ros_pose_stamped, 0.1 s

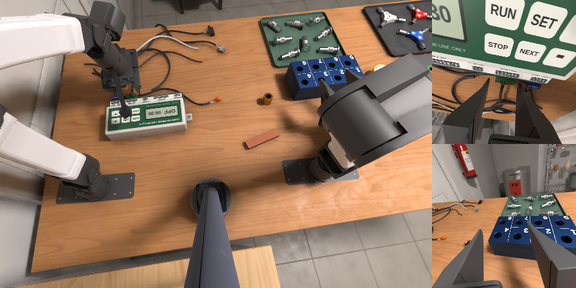R 260 -340 131, 94 32 -16, 32 -95 1, 75. L 331 218 37, 34 2 -94, -6 100 0, 47. Camera -96 -5 586, 40 -3 -92, -8 -100 0
right_pose: {position: {x: 0.2597, y: -0.3395, z: 0.1308}, orientation: {x: -0.750, y: -0.129, z: -0.641, w: 0.101}}
right_gripper: {position: 0.0750}
left_pose: {position: {x: 0.3313, y: 0.2176, z: 0.0369}, orientation: {x: -0.029, y: 0.985, z: 0.004, w: 0.172}}
left_gripper: {position: 0.0470}

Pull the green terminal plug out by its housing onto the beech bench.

right_pose: {position: {x: 0.2597, y: -0.3395, z: 0.1308}, orientation: {x: -0.750, y: -0.130, z: -0.641, w: 0.100}}
left_pose: {position: {x: 0.3318, y: 0.2168, z: 0.0331}, orientation: {x: -0.029, y: 0.984, z: 0.003, w: 0.173}}
